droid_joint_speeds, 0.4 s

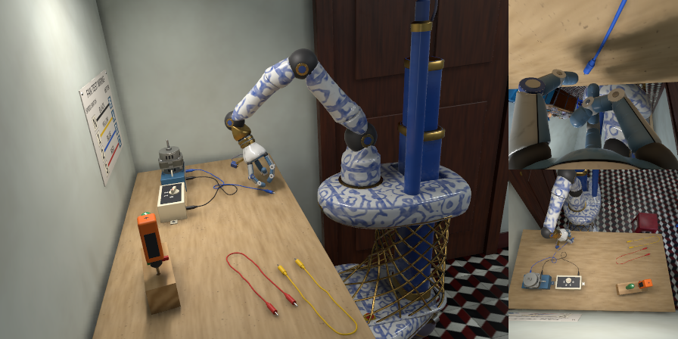R joints -4 30 -26 107 25 78 110, 395 -31 43, -37 37 -85, -79 -60 8, 20, tips 0 -33 141, -18 -10 95, 1 0 140. Torso joints 413. Base. Camera 600 1304 664, -11 -92 -39, -98 16 -10

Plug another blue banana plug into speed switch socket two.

[0.02, 0.13, 0.05, 0.05, 0.02, -0.16, -0.16, 0.86, 0.000, 0.000, 0.000, 0.000, 0.000, 0.000, 0.000, 0.000, 0.000, 0.000, 0.000, 0.000, 0.000]
